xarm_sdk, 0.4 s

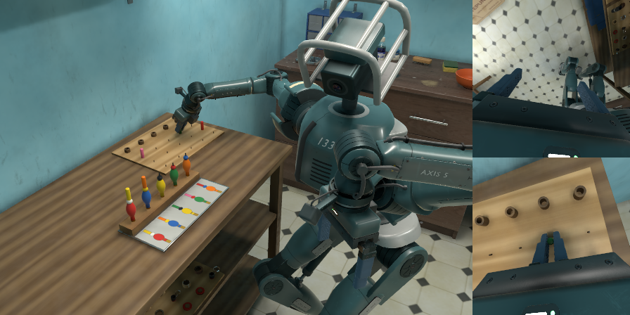R 347 -660 32, 29 -41 -86, -81 -59 0, 11. L 270 379 281, 0 0 -100, 0 -100 0, 110. Base. Camera 611 828 822, -27 -80 -53, -94 33 -2
right.set_servo_cartesian([347.5, -659.8, 31.7, 179.9, -30.2, -54.1])
right.set_gripper_position(85)
left.set_servo_cartesian([270.1, 378.8, 281.1, 180.0, -0.1, 0.1])
left.set_gripper_position(850)
base.move(0.0, 0.0, 0.0)

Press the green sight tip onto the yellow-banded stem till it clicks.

right.set_servo_cartesian([350.6, -648.9, 55.6, 179.9, -30.2, -53.8])
right.set_gripper_position(0)
base.move(-0.2, -0.1, 0.0)
